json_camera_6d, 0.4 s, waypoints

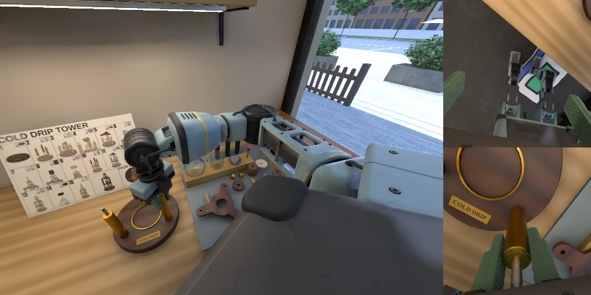R -181 164 484, 0 79 61, 39 -56 73, 24. L -278 158 46, 0 79 62, 64 -47 60, 110. Base. Head -50 38. Camera 557, 0 -79 -62
{"right": {"position": [-0.181, 0.164, 0.484], "rotation": [-0.919, -0.245, 0.308, 0.393, -0.562, 0.727], "gripper": 0.024}, "left": {"position": [-0.278, 0.158, 0.046], "rotation": [-0.767, -0.394, 0.507, 0.642, -0.474, 0.603], "gripper": 0.110}, "base": [0.000, 0.000, 0.000], "head": [-0.874, 0.663]}

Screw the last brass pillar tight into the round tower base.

{"right": {"position": [-0.181, 0.165, 0.484], "rotation": [-0.304, -0.586, 0.751, 0.953, -0.182, 0.243], "gripper": 0.018}, "left": {"position": [-0.278, 0.158, 0.046], "rotation": [-0.767, -0.393, 0.507, 0.642, -0.474, 0.603], "gripper": 0.110}, "base": [0.000, 0.000, 0.000], "head": [-0.874, 0.661]}
